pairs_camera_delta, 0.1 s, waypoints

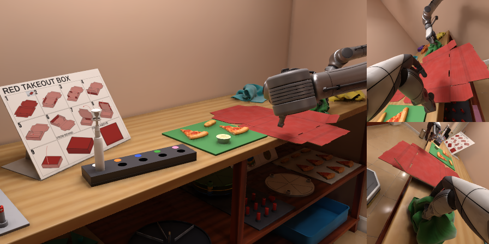R 666 -88 1731, 1 95 30, -87 16 -48, 0, tips 19 47 121, 18 62 127, 7 48 68, -11 46 60. L 387 -6 1389, 13 80 58, -36 59 -73, 30, tips 14 -19 122, 16 -82 124, 7 -47 81, -11 -43 71. Base. Camera 1360, 0 -96 -30

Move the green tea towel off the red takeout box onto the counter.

R: position x=+2 y=+8 z=+0 rotation rx=+0.0 ry=+0.6 rz=+0.5 thumb thumb_x=+3 thumb_y=+26 thumb_z=-14 index index_x=+8 index_y=-34 index_z=-25 middle middle_x=+0 middle_y=-1 middle_z=+2 ring ring_x=+0 ring_y=+0 ring_z=+1 | L: position x=+0 y=+0 z=-1 rotation rx=-0.7 ry=-0.1 rz=+0.2 grip=+1 thumb thumb_x=+0 thumb_y=+0 thumb_z=+0 index index_x=+0 index_y=+0 index_z=+0 ring ring_x=+0 ring_y=+0 ring_z=+0 | base forward=+0 left=+0 turn_left=+0.0
